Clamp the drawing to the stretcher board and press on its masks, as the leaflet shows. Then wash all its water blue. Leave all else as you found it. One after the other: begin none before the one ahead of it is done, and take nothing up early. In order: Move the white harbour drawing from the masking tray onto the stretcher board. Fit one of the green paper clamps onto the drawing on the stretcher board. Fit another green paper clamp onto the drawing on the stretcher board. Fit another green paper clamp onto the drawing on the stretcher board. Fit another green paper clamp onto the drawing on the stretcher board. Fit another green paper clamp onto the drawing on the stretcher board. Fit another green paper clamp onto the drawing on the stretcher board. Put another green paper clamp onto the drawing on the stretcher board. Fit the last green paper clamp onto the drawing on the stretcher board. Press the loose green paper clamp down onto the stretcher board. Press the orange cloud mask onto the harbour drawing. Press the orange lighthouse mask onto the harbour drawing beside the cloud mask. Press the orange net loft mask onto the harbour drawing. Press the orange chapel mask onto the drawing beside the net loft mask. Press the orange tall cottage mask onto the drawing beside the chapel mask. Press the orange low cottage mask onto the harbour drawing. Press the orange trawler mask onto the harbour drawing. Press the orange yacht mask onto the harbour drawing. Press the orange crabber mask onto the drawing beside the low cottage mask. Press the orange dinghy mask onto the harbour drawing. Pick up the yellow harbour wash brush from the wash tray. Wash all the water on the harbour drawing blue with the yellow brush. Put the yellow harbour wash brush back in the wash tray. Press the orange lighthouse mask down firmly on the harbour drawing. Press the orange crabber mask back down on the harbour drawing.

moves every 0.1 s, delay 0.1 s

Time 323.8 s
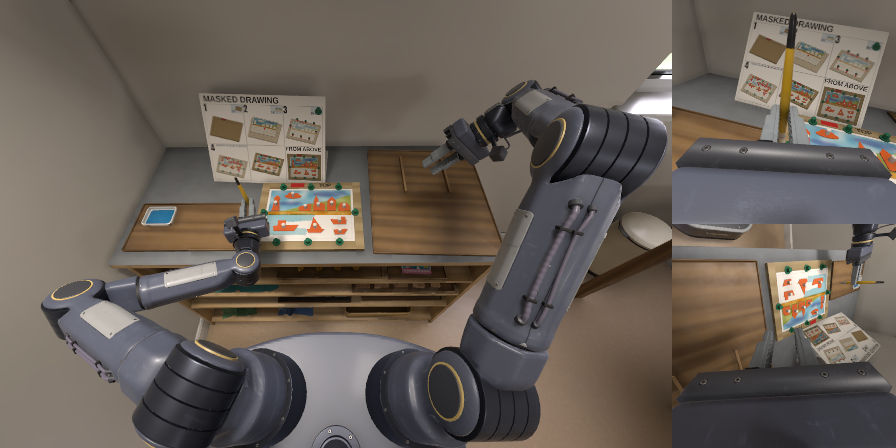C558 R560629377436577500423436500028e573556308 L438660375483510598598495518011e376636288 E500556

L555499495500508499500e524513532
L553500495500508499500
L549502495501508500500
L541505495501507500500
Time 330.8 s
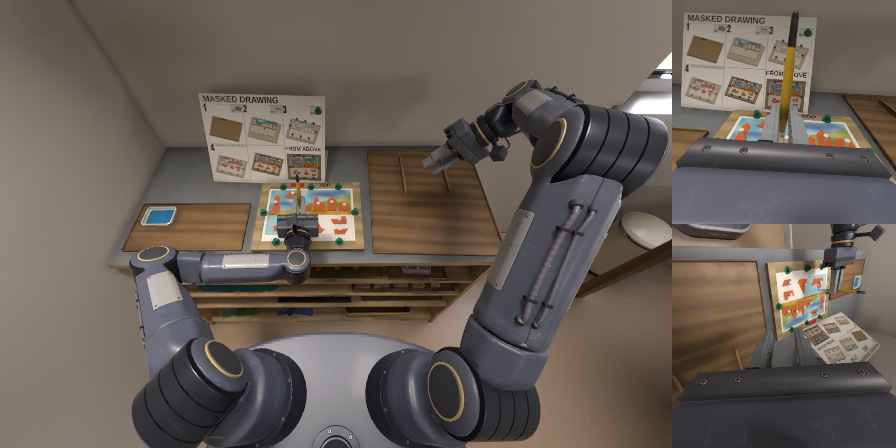C558 R560629377436576500424436500028e573556307 L470660378493509599600505507011e399645312 E500556

L443499502500489499500e472489476
L444499502500489499500
L444499502501490499500
L444500501501490500500
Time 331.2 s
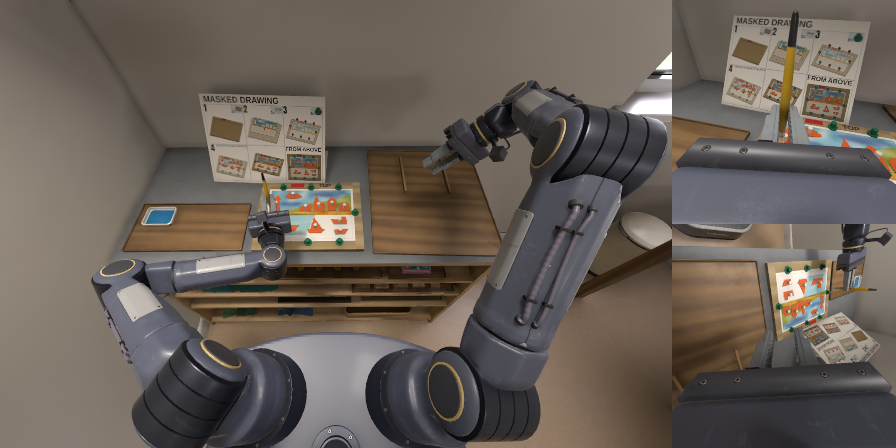C558 R560629377436577500423436500028e573556308 L443660380476508597597503523011e384641299 E500556

L445499501500489500500
L444499502500489499500
L445499502500490499500
L445499501501490499500
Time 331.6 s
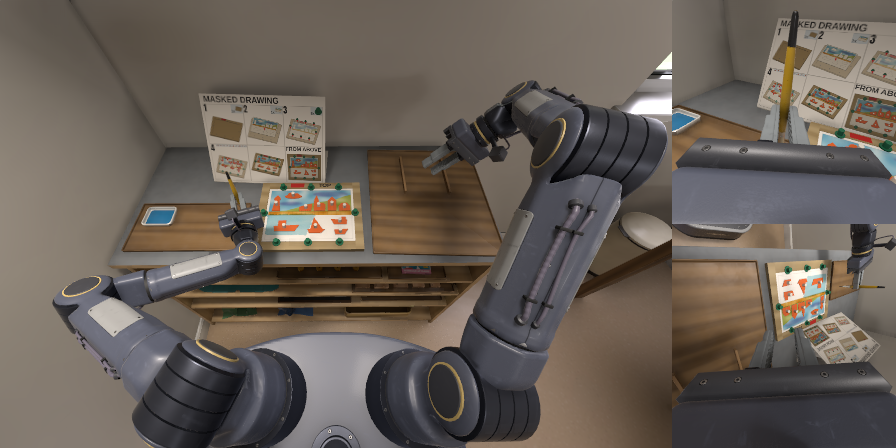C558 R560629377436577500423436500028e573556308 L419660381462509592592502538011e376637288 E500556

L445499501501489499500
L443500501500489499500
L446499502500490499500
L450499501500490500500
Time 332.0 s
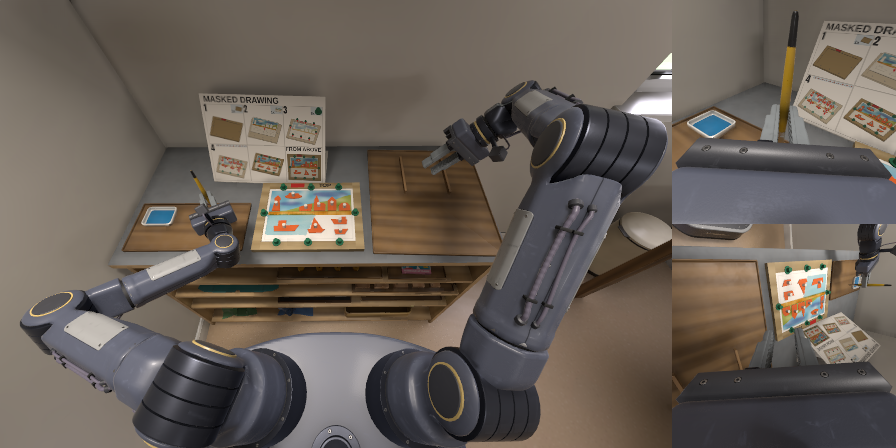C558 R560629377436577500423436500028e573556308 L396660382448509585586500552011e372633280 E500556

L458499501500492500500
L476499500500495500500
L493499499
hold
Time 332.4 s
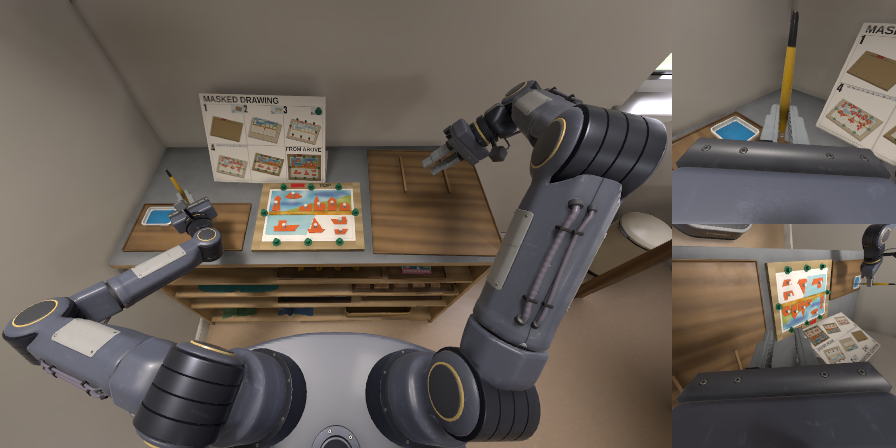C558 R560629377436577500423436500028e573556308 L384660382442509581581500558011e371632277 E500556

hold
L488500499
L474501500
L463502500
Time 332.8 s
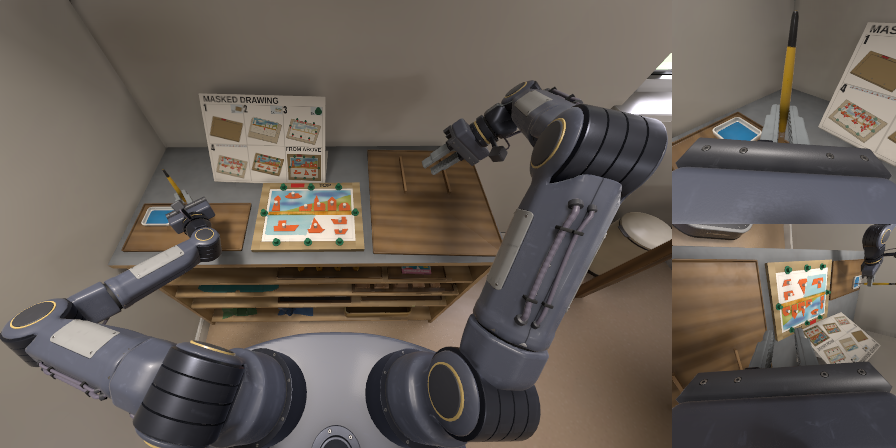C558 R560629377436577500423436500028e573556308 L379661383442509581581500559011e370631275 E500556

L460502500
L457502500
L459502500
L459504500
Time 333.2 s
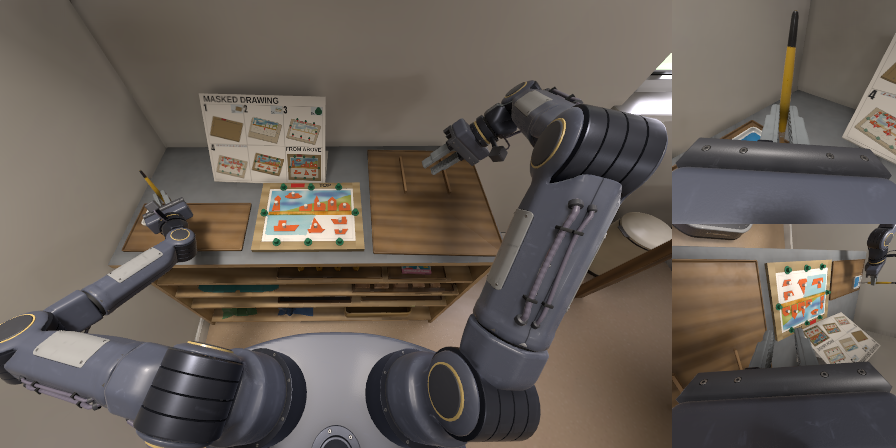C558 R560629377436577500423436500028e573556308 L363662383442509581581500559011e368628270 E500556

L465507500
L478514500
L490521499
L499519498
